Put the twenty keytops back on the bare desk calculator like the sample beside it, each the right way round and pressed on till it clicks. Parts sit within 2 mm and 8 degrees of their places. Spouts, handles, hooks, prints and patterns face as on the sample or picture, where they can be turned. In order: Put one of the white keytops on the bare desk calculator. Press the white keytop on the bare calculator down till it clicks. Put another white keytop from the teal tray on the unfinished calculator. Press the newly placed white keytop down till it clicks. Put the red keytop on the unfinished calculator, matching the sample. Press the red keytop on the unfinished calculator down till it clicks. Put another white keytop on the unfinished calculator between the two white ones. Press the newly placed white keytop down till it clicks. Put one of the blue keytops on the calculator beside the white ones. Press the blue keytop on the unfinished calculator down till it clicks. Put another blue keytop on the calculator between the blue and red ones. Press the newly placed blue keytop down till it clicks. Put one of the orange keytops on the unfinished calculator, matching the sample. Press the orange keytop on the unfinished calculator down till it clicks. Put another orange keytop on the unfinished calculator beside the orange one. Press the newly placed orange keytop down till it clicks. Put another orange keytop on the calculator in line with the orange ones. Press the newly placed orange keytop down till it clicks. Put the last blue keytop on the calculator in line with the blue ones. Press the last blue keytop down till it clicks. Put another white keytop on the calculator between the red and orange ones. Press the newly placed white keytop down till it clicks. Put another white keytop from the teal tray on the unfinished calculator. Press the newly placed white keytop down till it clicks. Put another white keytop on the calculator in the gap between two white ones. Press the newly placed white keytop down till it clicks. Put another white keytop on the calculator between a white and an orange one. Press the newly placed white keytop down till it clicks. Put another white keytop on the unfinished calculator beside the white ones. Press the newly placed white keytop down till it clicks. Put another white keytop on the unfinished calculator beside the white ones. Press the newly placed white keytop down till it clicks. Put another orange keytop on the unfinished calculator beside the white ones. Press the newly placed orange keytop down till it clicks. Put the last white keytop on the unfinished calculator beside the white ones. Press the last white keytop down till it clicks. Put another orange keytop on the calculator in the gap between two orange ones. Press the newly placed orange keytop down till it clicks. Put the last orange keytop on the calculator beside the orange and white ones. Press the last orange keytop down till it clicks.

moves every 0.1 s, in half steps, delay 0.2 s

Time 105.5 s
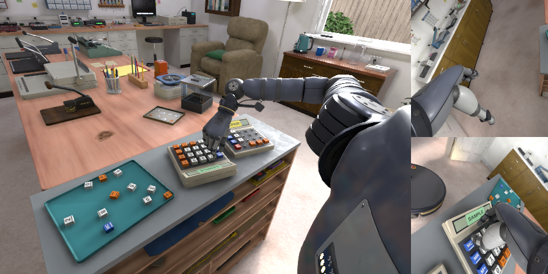C533 R515614400501600500449501414014t515526624i515567626m506544574r490540566l479539559e598551402 L437559245500600500598500480096t515512623i521394624m504394625r487393622l472396602e475543167

R426500433500462500500
R426500433500462500500
R426500433498462499500
R426500433497462501500
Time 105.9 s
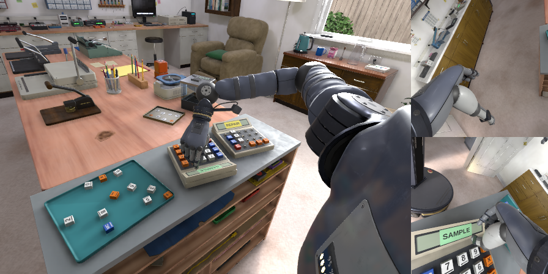C533 R499614385501600501476501403014t515526625i515567625m506544575r490540567l479539559e576545409 L437559245500600500598500480096t515512623i521394624m504394625r487393622l472396602e475543167

R424500433499462502500
R424500433500464500500e378476488
R426498433500464500500e377476477
R426498433499462502500
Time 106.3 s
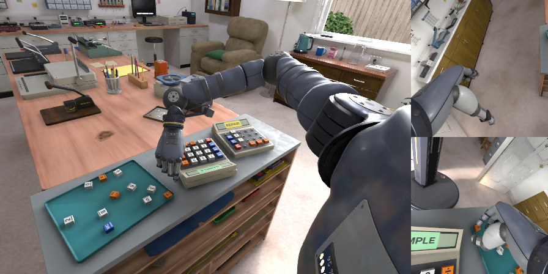C533 R483614371501600500504500400014t515526625i515567625m506544575r490540567l479539559e550540409 L437559245500600500598500480096t515512623i521394624m504394625r487393622l472396602e475543167

R426500433499462502500
R426500433500462500500
R426502433500462500500
R424506433499462502500e394508430
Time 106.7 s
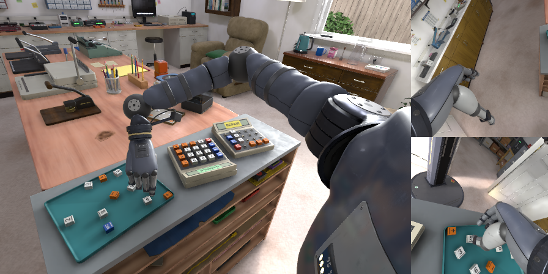C533 R467614356501600500532500405014t515526625i515567625m506544575r490540567l479539559e524539400 L437559245500600500598500480096t515512623i521394624m504394625r487393622l472396602e475543167

R426512433499462502500e398508418
R430516436500464500500
R448516452502468501500
R468514469501474503500
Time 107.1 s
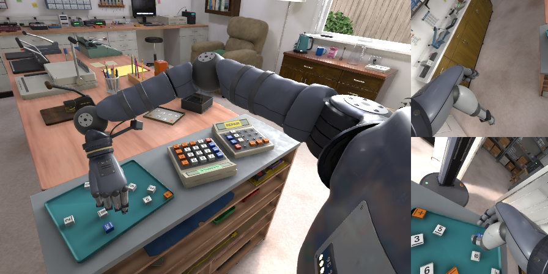C533 R449617340501600500560499420014t515526625i515567625m506544575r490540567l479539559e502542383 L437559245500600500598500480096t515512623i521394624m504394625r487393622l472396602e475544167

R485508487499486502500
hold
hold
hold
